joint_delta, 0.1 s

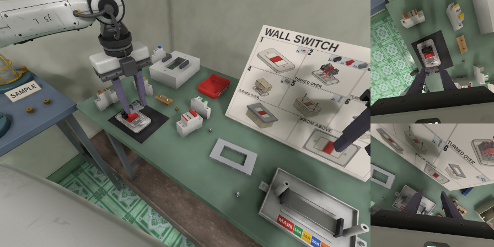R joints 113 39 -112 88 -72 84 29, 513 -222 123, 0 0 -100, 27 -96 0, 58. L joints 101 66 -95 105 -84 93 -77, 434 341 100, -1 -1 -100, 90 -44 0, 43. Torso joints 338. Base. Head 25 48. Camera 141 34 456, 60 29 -74, 43 -90 0

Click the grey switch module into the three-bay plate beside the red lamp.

L472511487491473467578490 B500500500 E499500
